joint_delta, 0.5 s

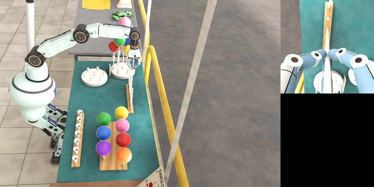R joints 17 43 39 -2 88 -161, 605 -205 337, -1 -9 -100, -81 58 -4, 3, tips 0 -10 146, 9 5 147, -8 4 146. Torso joints 252. Base. Camera 143 -1703 1435, 26 72 -65, 96 -27 8

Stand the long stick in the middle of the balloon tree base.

R490462570498470512497t500510495i486491491m513493492
